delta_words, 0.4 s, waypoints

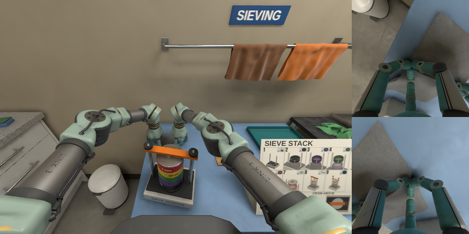R 20 591 529, 1 100 1, 55 0 -84, 2, tips 0 -11 143, 7 3 141, -8 4 141. L -117 590 520, -1 100 1, 46 0 89, 2, tips 0 11 143, 7 -2 141, -9 -4 142. Base. Head 0 36. Camera 1402, 0 59 81, 100 0 0

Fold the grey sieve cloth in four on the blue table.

R left 3 down 4 near 2 tipaway 0 close 2t500506497i490495495m510495495 L right 3 down 4 tipaway 0 close 2t500493497i490504495m511505495 B500500500 E500499
